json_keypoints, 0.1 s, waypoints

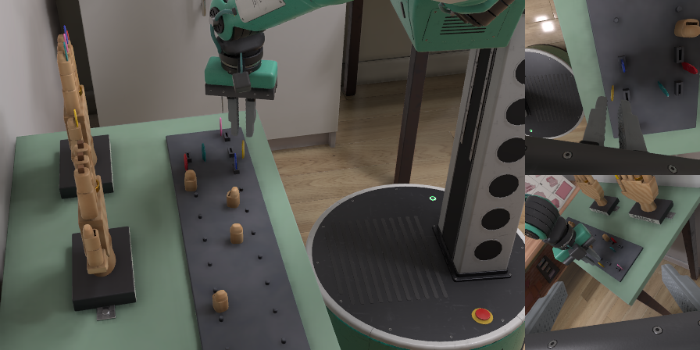R 457 8 261, 31 77 -55, 75 -56 -36, 110. L 453 267 60, 0 0 -100, 97 -24 0, 14. Base. Camera 515 1314 787, -7 -78 -62, -100 9 0
{"right": {"points": [419.4, -85.2, 327.5, 408.2, 43.9, 284.6, 505.4, -28.7, 237.9]}, "left": {"points": [452.8, 266.3, 180.2, 469.6, 262.6, 60.2, 436.6, 270.6, 60.1]}, "base": [0.0, 0.0, 0.000]}

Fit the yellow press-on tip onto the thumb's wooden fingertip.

{"right": {"points": [419.5, -84.6, 327.7, 408.4, 44.4, 284.5, 505.5, -28.3, 237.9]}, "left": {"points": [451.5, 266.0, 168.6, 468.4, 262.3, 48.7, 435.4, 270.2, 48.6]}, "base": [0.0, 0.6, 0.000]}
